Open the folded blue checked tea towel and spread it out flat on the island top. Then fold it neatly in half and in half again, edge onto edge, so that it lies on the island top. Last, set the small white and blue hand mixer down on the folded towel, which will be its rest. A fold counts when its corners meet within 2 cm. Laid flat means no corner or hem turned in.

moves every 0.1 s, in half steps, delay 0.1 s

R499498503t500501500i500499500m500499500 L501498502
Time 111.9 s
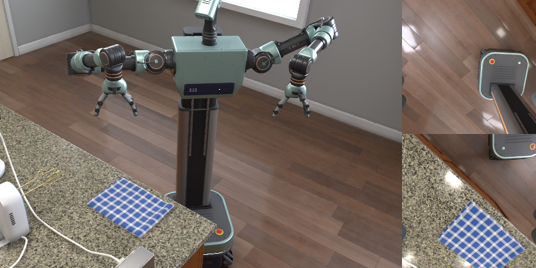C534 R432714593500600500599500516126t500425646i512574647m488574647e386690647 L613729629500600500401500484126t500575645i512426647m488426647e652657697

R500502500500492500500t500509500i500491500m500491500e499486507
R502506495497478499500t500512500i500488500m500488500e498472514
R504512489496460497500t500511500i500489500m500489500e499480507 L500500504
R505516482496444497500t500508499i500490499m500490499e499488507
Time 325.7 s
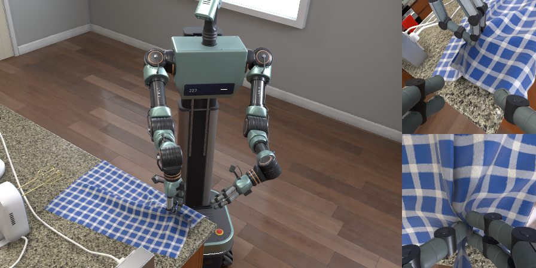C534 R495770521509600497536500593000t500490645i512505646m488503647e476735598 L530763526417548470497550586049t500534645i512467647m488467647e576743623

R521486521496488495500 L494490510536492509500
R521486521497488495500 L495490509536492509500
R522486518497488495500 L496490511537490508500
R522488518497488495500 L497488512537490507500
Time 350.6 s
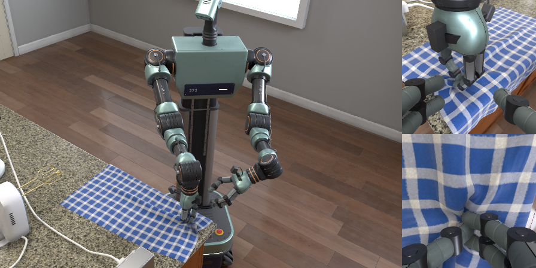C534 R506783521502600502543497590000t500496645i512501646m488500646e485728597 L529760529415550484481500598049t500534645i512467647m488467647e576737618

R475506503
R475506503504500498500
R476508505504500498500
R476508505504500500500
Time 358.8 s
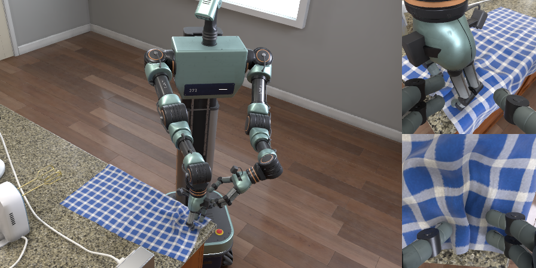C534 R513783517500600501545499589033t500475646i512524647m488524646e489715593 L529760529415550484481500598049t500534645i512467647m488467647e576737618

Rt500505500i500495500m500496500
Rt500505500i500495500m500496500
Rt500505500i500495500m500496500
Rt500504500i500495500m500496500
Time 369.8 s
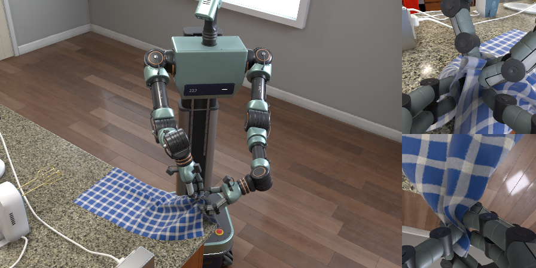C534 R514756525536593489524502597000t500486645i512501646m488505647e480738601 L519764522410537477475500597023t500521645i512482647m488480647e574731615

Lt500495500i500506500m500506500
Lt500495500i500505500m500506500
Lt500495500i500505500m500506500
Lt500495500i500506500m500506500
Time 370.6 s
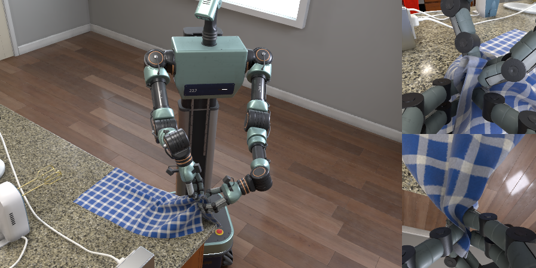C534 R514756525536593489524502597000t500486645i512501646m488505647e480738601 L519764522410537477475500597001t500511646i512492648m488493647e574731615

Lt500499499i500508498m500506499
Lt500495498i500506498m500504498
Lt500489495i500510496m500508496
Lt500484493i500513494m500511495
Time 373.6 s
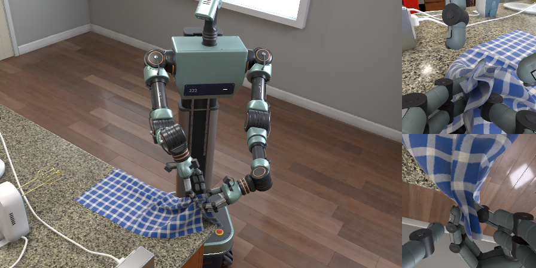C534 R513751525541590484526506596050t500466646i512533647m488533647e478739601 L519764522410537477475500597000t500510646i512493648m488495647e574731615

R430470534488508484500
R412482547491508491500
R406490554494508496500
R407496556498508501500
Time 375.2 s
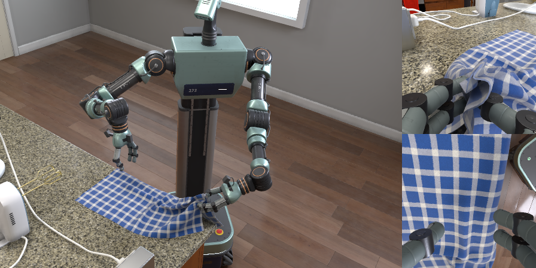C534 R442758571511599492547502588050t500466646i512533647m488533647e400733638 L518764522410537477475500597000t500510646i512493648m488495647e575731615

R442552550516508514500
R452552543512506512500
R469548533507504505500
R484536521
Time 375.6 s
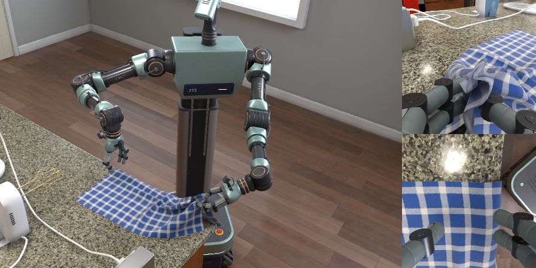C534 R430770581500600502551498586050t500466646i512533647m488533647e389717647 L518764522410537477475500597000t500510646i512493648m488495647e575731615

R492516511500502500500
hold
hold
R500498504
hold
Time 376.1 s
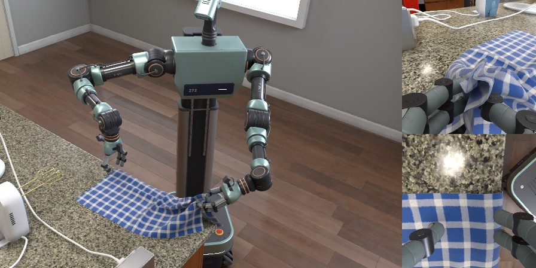C534 R428773582500600503553497585050t500466646i512533647m488533647e387708648 L518764522410537477475500597000t500510646i512493648m488495647e575731615

R500504504
R498518505500498500500
R495528509
R495532509497498499500
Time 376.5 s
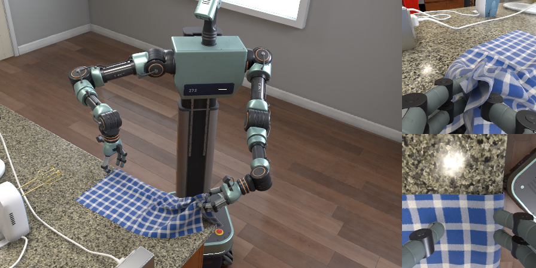C534 R428776582501600503552497585050t500466646i512533647m488533647e387711649 L518764522410537477475500597000t500510646i512493648m488495647e575731615

R496524506
R498512505
hold
hold
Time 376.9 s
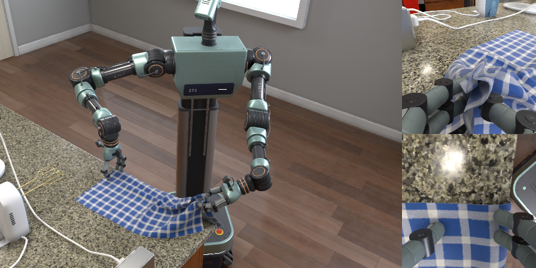C534 R427781583501600502551498586050t500466646i512533647m488533647e387712650 L518764522410537477475500597000t500510646i512493648m488495647e575731615

hold
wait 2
R502496504
hold
R502496504
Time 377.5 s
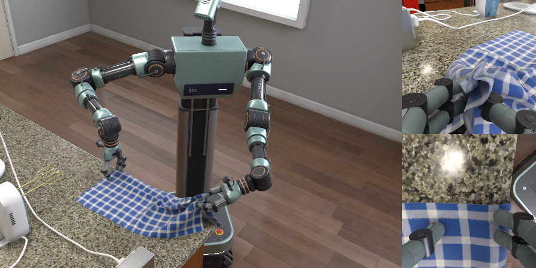C534 R428781583501600502551498586050t500466646i512533647m488533647e387713650 L518764522410537477475500597000t500510646i512493648m488495647e575731615

hold
hold
hold
R500500504
R500506504
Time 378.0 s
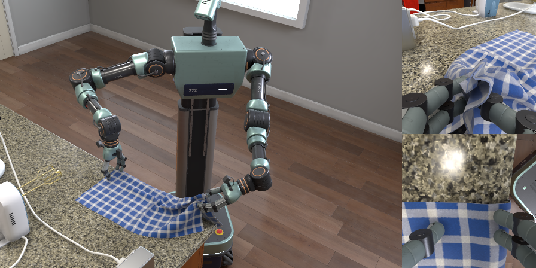C534 R428781583501600502551498586050t500466646i512533647m488533647e388713650 L518764522410537477475500597000t500510646i512493648m488495647e575731615

R500508504
R500508504500498500500
R500496504500500500500
hold
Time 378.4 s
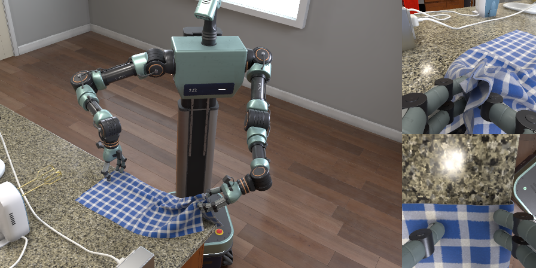C534 R428783583501600502551498586050t500466646i512533647m488533647e388716651 L518764522410537477475500597000t500510646i512493648m488495647e575731615

hold
hold
hold
hold
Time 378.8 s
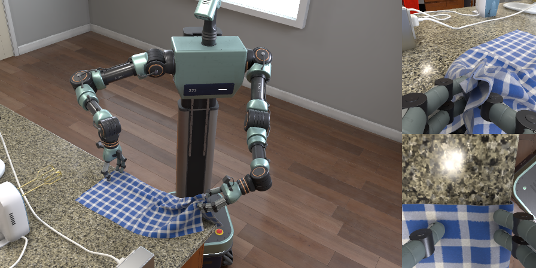C534 R428783583501600502551498586050t500466646i512533647m488533647e388715651 L518764522410537477475500597000t500510646i512493648m488495647e575731615

hold
hold
R499502503
R501504502
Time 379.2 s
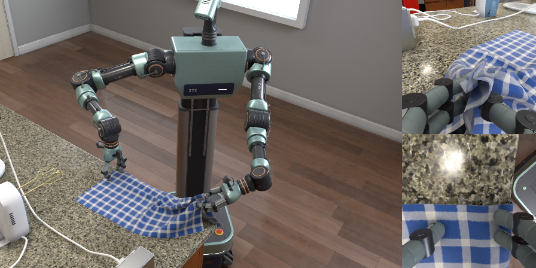C534 R428783583501600502551498586050t500466646i512533647m488533647e388715651 L518764522410537477475500597000t500510646i512493648m488495647e575731615

R502506504
R500504504500498500500t500499500
hold
hold
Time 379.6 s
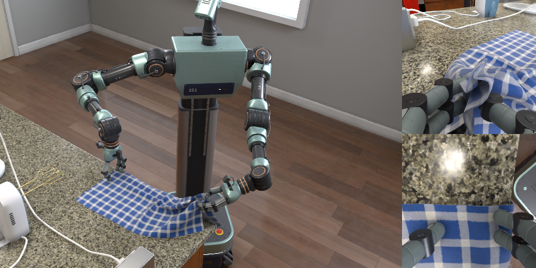C534 R428783583501600502551498586050t500466646i512533647m488533647e389717651 L518764522410537477475500597000t500510646i512493648m488495647e575731615

Ri500501500
hold
hold
Rt500505500i500496500m500495500
hold
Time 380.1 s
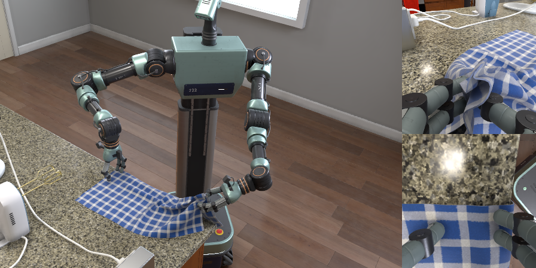C534 R428783583501600502551498586050t500466645i512533646m488533647e388717651 L518764522410537477475500597000t500510646i512493648m488495647e575731615

Ri500495500m500495500
Rt500505500i500495500m500495500
R500502504t500505500m500495500
Rt500505500i500495500m500495500
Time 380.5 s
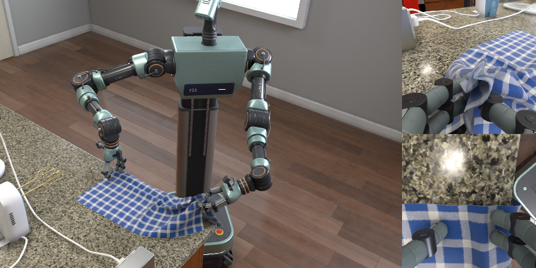C534 R428783583501600502551498586042t500469646i512529646m488528647e388717651 L518764522410537477475500597000t500510646i512493648m488495647e575731615

Rt500505500i500495500m500495500
Rt500505500i500495500m500495500
Rt500505500i500496500m500495500
R501504506t500506500i500496500m500495500
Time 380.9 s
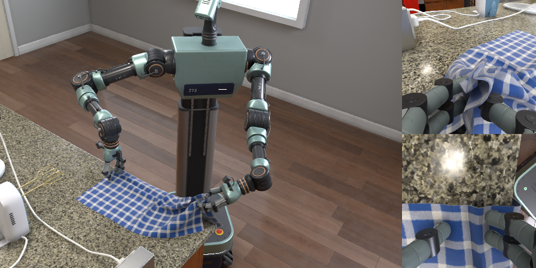C534 R428783582501600501551498586033t500473646i512523646m488523647e388717651 L518764522410537477475500597000t500510646i512493648m488495647e575731615

Ri500496500m500495500
R501502506t500506499i500496500m500495500
Rt500506499i500496500m500495500
Rt500506499i500496500m500495500
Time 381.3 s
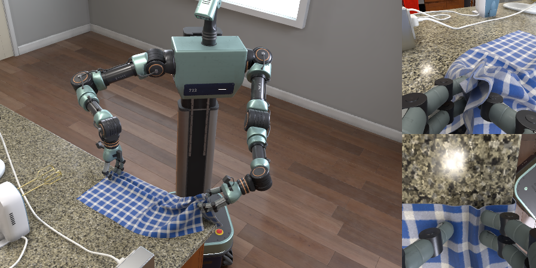C534 R428783582501600501551499586025t500476646i512519646m488517647e388717651 L518764522410537477475500597000t500510646i512493648m488495647e575731615

Rt500505500i500496500m500495500
R500504504t500505500i500496500m500495500
Rt500504500i500496500m500495500
R500502504t500505500i500496500m500495500
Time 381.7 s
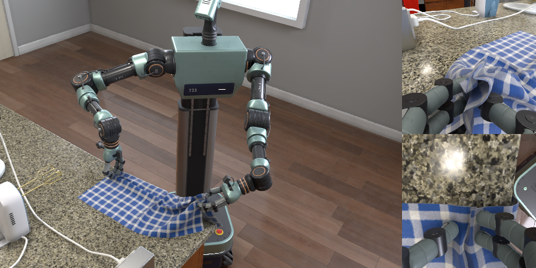C534 R428783582501600501550498586015t500481645i512514646m488512646e389717651 L518764522410537477475500597000t500510646i512493648m488495647e575731615

Rt500505500i500496500m500496500
Rt500505500i500496500m500496500
R501504506t500506499i500496500m500496500
Ri500496500m500495500
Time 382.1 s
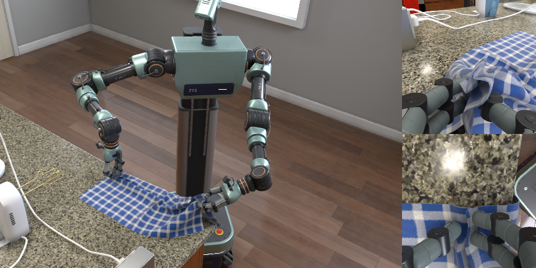C534 R428783582501600501551499586008t500484646i512510646m488507646e389717651 L518764522410537477475500597000t500510646i512493648m488495647e575731615

Rt500506500i500496500m500495500
R499502507t500505500i500496500m500495500
Rt500500499i500495500m500499500
Rt500500499m500500499
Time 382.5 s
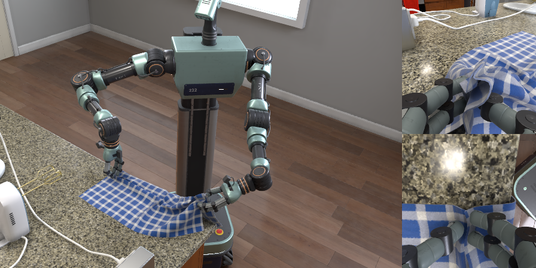C534 R428783583501600502550498586003t500486646i512508647m488505647e388717651 L518764522410537477475500597000t500510646i512493648m488495647e575731615

Ri500494499
Ri500494500
Rt500503499i500499499m500498499
Rt500507498i500496498m500495498
Rt500511496i500494497m500492497
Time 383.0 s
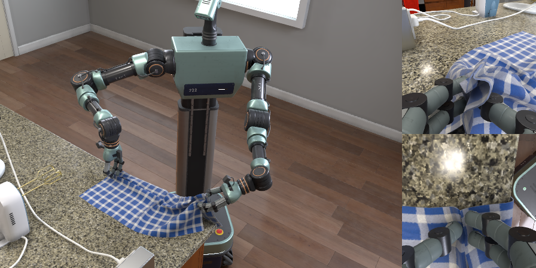C534 R428783583501600502551498586002t500485646i512504646m488505646e388717651 L519764522410537477475500597000t500510646i512493648m488495647e575731615

Rt500512495i500492496m500491496
hold
Rt500510496m500492497
R499502503
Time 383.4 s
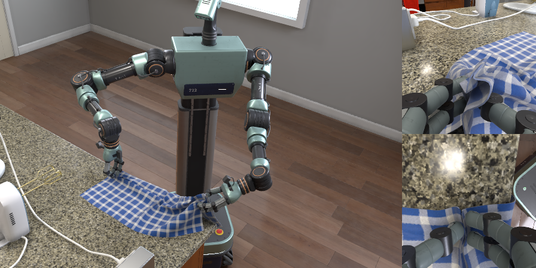C534 R428783583501600502551498586000t500487645i512504646m488504646e388717651 L518764522410537477475500597000t500510646i512493648m488495647e575731615

hold
hold
hold
hold
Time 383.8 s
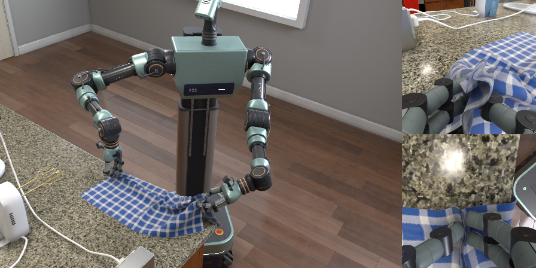C534 R428783583501600502550498586000t500487645i512504646m488504646e388717651 L518764522410537477475500597000t500510646i512493648m488495647e575731615

hold
hold
hold
hold
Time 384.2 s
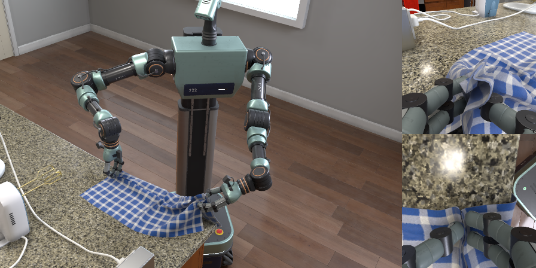C534 R428783583501600502550498586000t500487645i512504646m488504646e388717651 L518764522410537477475500597000t500510646i512493648m488495647e575731615

hold
R500496504t500511495m500491496
R500488504t500512495i500491496
R501484502
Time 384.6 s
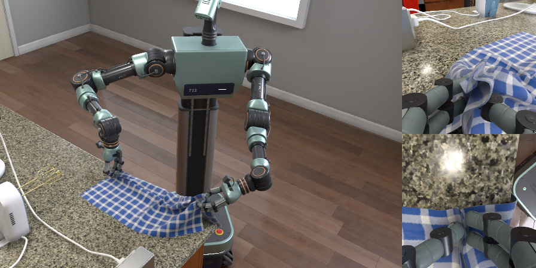C534 R428782583501600502551498586000t500487645i512504646m488504646e388716651 L518764522410537477475500597000t500510646i512493648m488495647e575731615

R502480504
R499470507502504504500 L502492508
R495458509503508505500 L503488510500502500500
R495448512504506509500 L502484513498506501500
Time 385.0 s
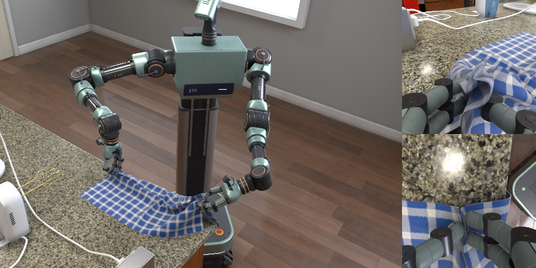C534 R427778583499600503552498585000t500487645i512504646m488504646e387710649 L518764522410538477475500597000t500510646i512493648m488495647e574732615

R494440516507504510500e497454488 L502478513499508503500
R494436519507504510500e499444485 L502476513501508502500
R493436523508504512500e497464490 L501474515501508502500
R494440525508502512500e500472496 L503474516499508503500
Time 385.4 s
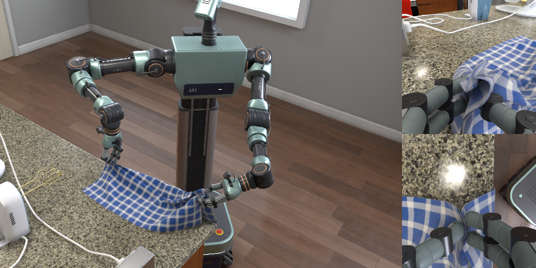C534 R426765585492599508556498583000t500487645i512504646m488504646e386698647 L518759524409537482481500598000t500510646i512493648m488495647e575730614

R493442528508500512500e503450492 L504474518499508503500
R491440531509500514500e505448496 L506470517499510503500
R493442537509500514500e500482500 L509472518499510503500e504488494
R492442539511500513500e499504503 L510470520501510502500e505496496
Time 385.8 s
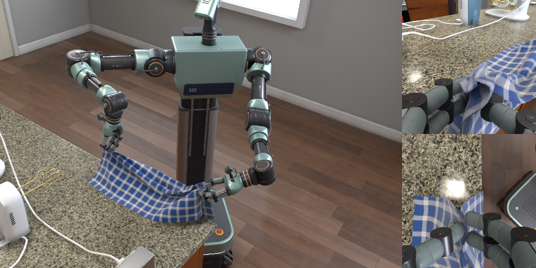C534 R424752591482597514556498583000t500487645i512504646m488504646e386689646 L519754527407535488487500599000t500510646i512493648m488495647e575730614

R491446540511500513500e498528501 L510470522501510502500e505498497
R492448544511500513500e502514499 L511468523499510503500
R498452546509500514500e501480502 L514470524499510503500
R501460544508500512500e502456504 L516474523501510502500
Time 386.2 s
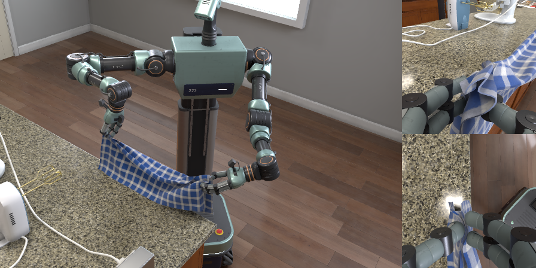C534 R423741598474594521556497583000t500487645i512504646m488504646e386692646 L521748531406534495494500600000t500510646i512493648m488495647e576731614

R507472537506500508500e503454505 L515480522500508500500
R505484524504500505500e500468504 L510486515
hold
hold
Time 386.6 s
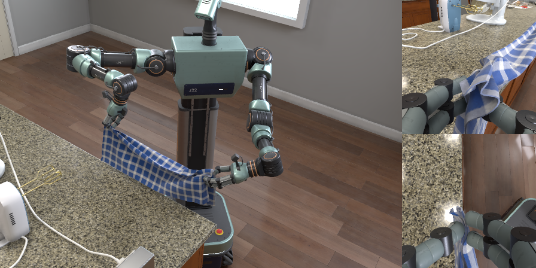C534 R424736604468592524556497583000t500487645i512504646m488504646e386684647 L523745535406534499499500600000t500510646i512493648m488495647e577731615

hold
hold
hold
R501498506
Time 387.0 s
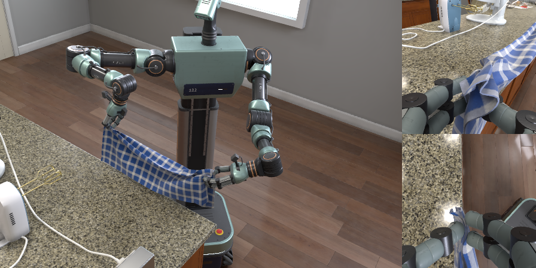C534 R424736604469592525556497583000t500487645i512504646m488504646e386684647 L523745534406534499499499600000t500510646i512493648m488495647e577731615

R501500506 L504498503
L503498501
hold
hold
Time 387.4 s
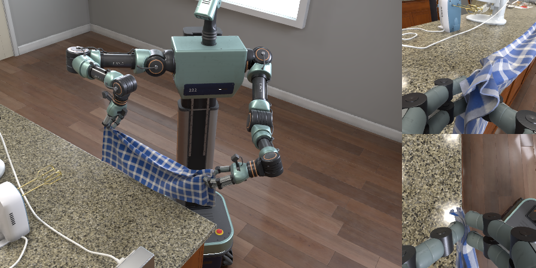C534 R424737604469592525556497583000t500487645i512504646m488504646e386685647 L523745534406534499499499600000t500510646i512493648m488495647e577731615

R501496506
hold
hold
hold
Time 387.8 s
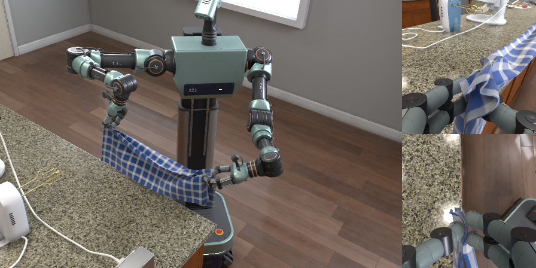C534 R424736605469592525556497583000t500487645i512504646m488504646e386686647 L523745534406534499499499600000t500510646i512493648m488495647e577731615

hold
hold
hold
hold
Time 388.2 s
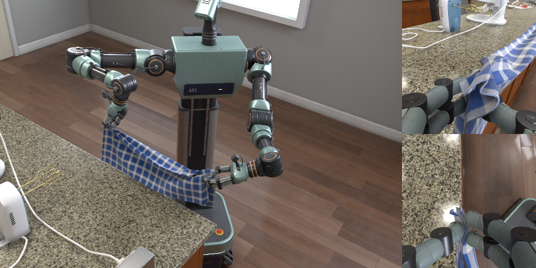C534 R424736605469592525556497583000t500487645i512504646m488504646e386686647 L523745534406534499499499600000t500510646i512493648m488495647e577731615

hold
hold
R499516503500498500500 L502514504505496502500
R496534502503494501500 L502534504512492501500
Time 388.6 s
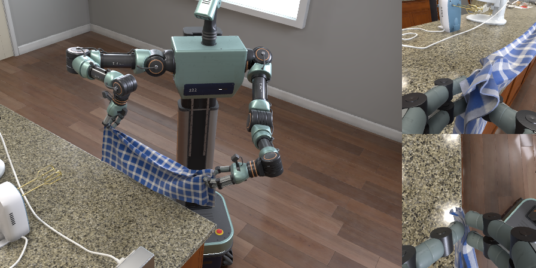C534 R424737604469592525556497583000t500487645i512504646m488504646e386686647 L523745534406534499498499600000t500510646i512493648m488495647e577731615

R492546497504492498500e501538493 L500548504516490501500
R489550492503492496500 L499550503518488500500e499516507
R485548483e499518498 L496546497516486501500e500504504
R480542477498498496500e500506500 L497536493514486502500e499496503
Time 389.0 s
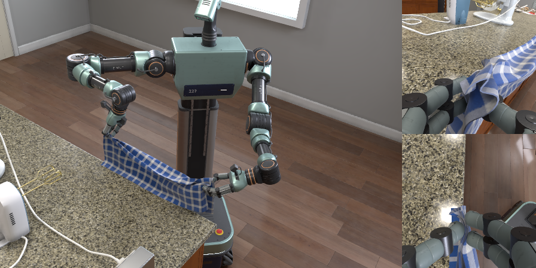C534 R422747602469591526552494585000t500487645i512504646m488504646e386693646 L523755534406533495490487599000t500510646i512493648m488495647e577736617

R478538473497498493500e501504497 L497534493514486502500
R478534468496498491500e500504500 L495528489512484501500
R475532468494498492500e501494497 L494524487511484499500
R474530466493496490500e501496497 L495522489512486501500
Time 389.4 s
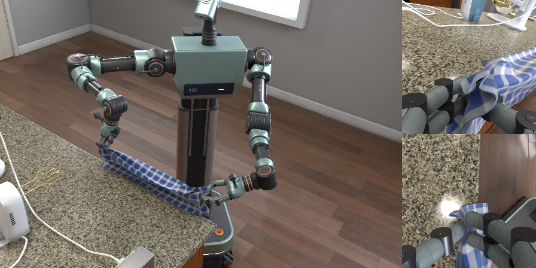C534 R417756595474594523550493586000t500487645i512504646m488504646e386694646 L521763531406533488479477595000t500510646i512493648m488495647e577736618

R476526465491496491500e499536503 L495516489512486501500
R478528464491498491500e500558509 L496516491512486501500
R477528462490498489500e502544504 L496516491512488501500e497496499
R476524460488498488500 L495512489512488501500
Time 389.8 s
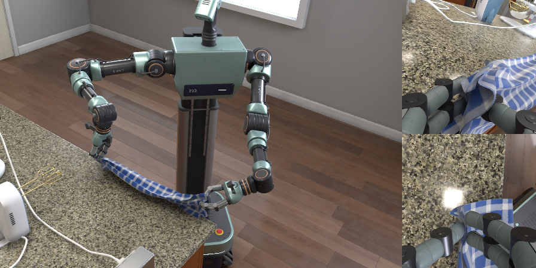C534 R412763586480596518548494587000t500487645i512504646m488504646e386700646 L520768528408534482470468590000t500510646i512493648m488495647e575737618

R476526460487496486500 L494512487512486501500
R477528462487496486500 L493516490512486501500
R477524462485496487500 L493510490514486502500
R478524460485496487500 L492512488517484503500
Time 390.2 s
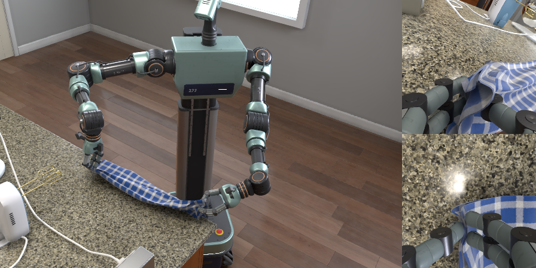C534 R407770577490599508546497589000t500487645i512504646m488504646e386704647 L518771524410535476462460583000t500510646i512493648m488495647e575735617

R478522460485496487500 L494510487517482503500
R480524459483494488500 L494510487518482505500
R478520460486494494500 L495510489521482506500
R481518460489494496500 L495508489522482505500
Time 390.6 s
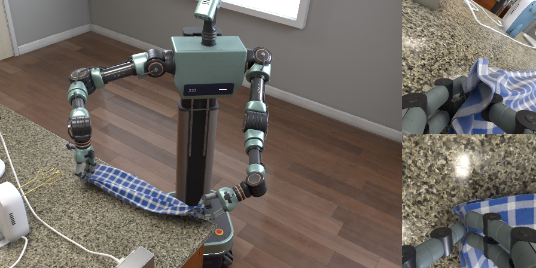C534 R402775567499600497542503591000t500487645i512504646m488504646e388711647 L516774521412536469454448572000t500510646i512493648m488495647e573734616

R486514467494494501500 L495506494522484505500
R490510476498494505500 L496502497518486505500
R498504487 L500500500511492504500
R502498499
